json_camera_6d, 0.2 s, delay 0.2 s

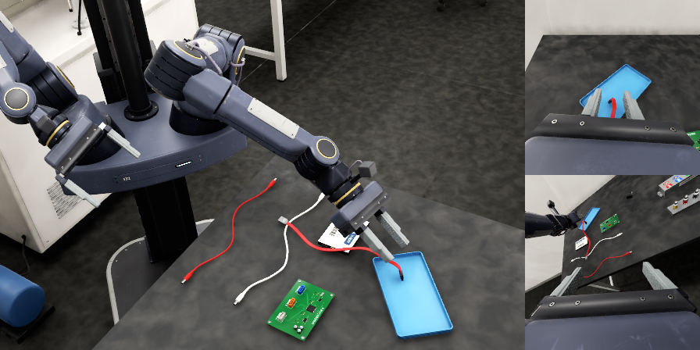R -285 4 1186, 78 62 11, -59 78 -23, 110. L 247 137 1159, 64 76 -11, -69 51 -52, 40. Camera 1745, -8 -76 -64
{"right": {"position": [-0.285, 0.004, 1.186], "rotation": [0.224, -0.113, -0.968, -0.589, 0.776, -0.227], "gripper": 0.110}, "left": {"position": [0.247, 0.137, 1.159], "rotation": [0.336, -0.406, -0.850, -0.689, 0.510, -0.516], "gripper": 0.040}}

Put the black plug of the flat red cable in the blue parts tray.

{"right": {"position": [-0.285, 0.004, 1.186], "rotation": [0.224, -0.114, -0.968, -0.589, 0.775, -0.228], "gripper": 0.110}, "left": {"position": [0.230, 0.089, 1.133], "rotation": [0.314, -0.429, -0.847, -0.688, 0.513, -0.514], "gripper": 0.040}}
